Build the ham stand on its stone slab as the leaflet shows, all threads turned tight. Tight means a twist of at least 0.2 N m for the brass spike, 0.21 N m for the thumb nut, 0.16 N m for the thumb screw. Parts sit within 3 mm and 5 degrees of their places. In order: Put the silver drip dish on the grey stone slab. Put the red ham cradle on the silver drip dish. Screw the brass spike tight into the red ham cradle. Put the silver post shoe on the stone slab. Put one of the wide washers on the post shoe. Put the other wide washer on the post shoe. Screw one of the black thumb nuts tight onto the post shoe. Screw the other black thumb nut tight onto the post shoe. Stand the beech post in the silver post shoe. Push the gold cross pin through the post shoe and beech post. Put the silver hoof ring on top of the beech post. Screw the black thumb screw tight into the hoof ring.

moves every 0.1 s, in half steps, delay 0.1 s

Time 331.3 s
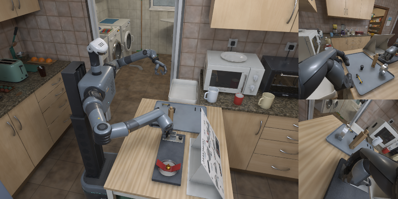C535 R526740490501600500525500597031t517522624i526569624m506569625r487541566e439681433 L524699622490576435405513530013t517474608i526434609m506456574r487460566e425700680

R502498501500382500500t500509499i500496500m500498499
R503498500499418502500i500496500
R502500501499508502500t500501500i500501500m500499500
R499500502497584500500t500511497i500496499m500495498r500500499
R496500499498614499500t501524492i499490497m500489496r500500497
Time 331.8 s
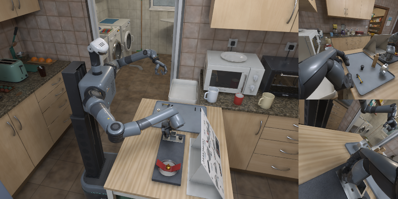C535 R526740490500600500478500598023t518527624i525566624m506568624r487541566e454687441 L525700623490575435405513530013t517474608i526434609m506456574r487460566e425700680

R494500501500614500500e415460453
R498500503500602500500t503513496i500495498m500495498r500500499
R500500503500590500500t502499500i500502500m500501500r500500502
R500498503501544498500t501493501i500505501m500504501r500499503
R499498502501474498500t501493501m500504501
